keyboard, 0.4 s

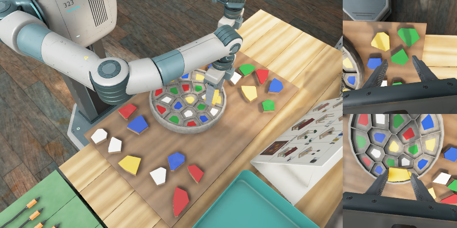R 156 780 580, -1 100 1, 56 0 83, 67. L 229 806 856, 0 100 0, 57 0 82, 76. Base. Camera 879, 0 84 54, 100 0 0

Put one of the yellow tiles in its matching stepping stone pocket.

R> d15 f5 w11 q7 x10
